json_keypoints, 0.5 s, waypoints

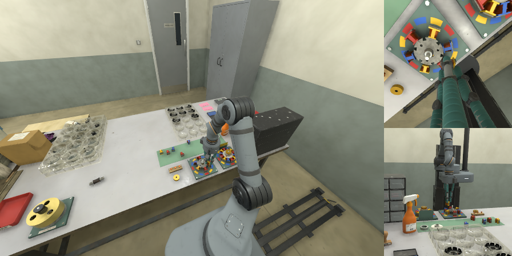R 458 -158 98, 1 0 -100, 0 -100 0, 22. Base. Camera 19 137 821, 71 -28 -64, -37 -93 0
{"arm": {"points": [457.1, -158.5, 218.4, 457.7, -137.2, 98.4, 457.8, -179.6, 98.4]}, "base": [0.0, 0.0, 0.000]}

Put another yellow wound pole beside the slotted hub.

{"arm": {"points": [458.1, -158.8, 207.4, 457.8, -148.4, 87.5, 457.8, -168.4, 87.4]}}
